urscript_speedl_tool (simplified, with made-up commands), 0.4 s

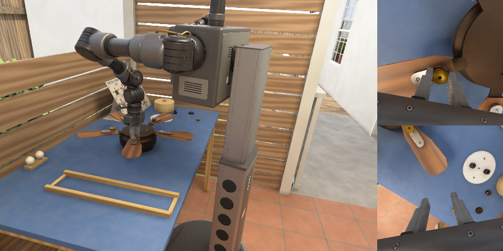R -66 370 1538, 0 100 0, -59 0 81, 40. L -234 550 1142, 0 100 0, 45 0 89, 27. Base. Camera 1436, 2 39 92, 100 -6 0

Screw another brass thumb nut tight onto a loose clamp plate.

right: speedl(in_tool([0.000, 0.000, 0.000, 0.00, 0.00, 0.00]), a=5)
right: rq_move(162)
left: speedl(in_tool([0.000, 0.000, 0.000, 0.01, -0.01, -2.20]), a=5)
left: rq_move(168)
set_base([0.000, 0.000, 0.000])
